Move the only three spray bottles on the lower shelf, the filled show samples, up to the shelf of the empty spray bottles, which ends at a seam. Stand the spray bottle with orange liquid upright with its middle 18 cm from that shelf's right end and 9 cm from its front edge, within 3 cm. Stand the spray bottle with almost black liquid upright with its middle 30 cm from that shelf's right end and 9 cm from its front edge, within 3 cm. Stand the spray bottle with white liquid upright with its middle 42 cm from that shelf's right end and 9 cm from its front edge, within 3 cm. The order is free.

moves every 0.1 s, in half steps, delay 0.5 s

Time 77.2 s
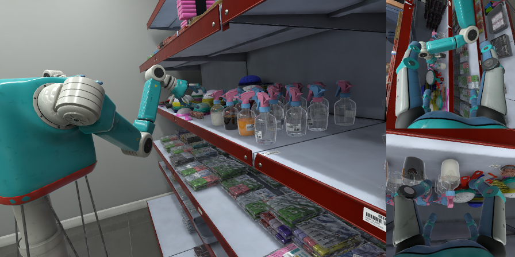C513 R496525504573557538502443582090t500448623i552500623m500551623r449500623e439556450 L385503497585537461448542426126t500573623i573500623m500427623r427500623e311550515

hold
hold
hold
hold
hold
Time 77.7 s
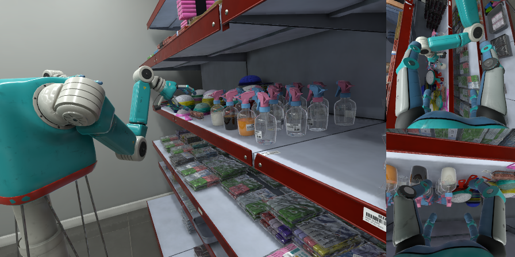C513 R489525501572557538502443582090t500448623i552500623m500551623r449500623e436558449 L385503497585537462448542426126t500573623i573500623m500427623r427500623e311550515

hold
hold
hold
hold
hold
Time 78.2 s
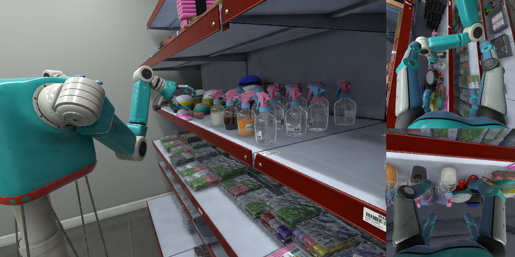C513 R489525501572558538502443582090t500448623i552500623m500551623r449500623e436558449 L385503497585537462448542426126t500573623i573500623m500427623r427500623e311550515

hold
hold
hold
hold
hold
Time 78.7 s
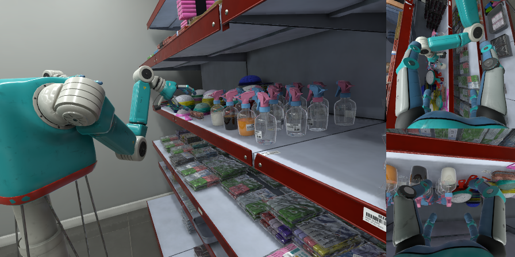C513 R489525501572558538502443582090t500448623i552500623m500551623r449500623e436558449 L385503497585537462448542426126t500573623i573500623m500427623r427500623e311550515

done
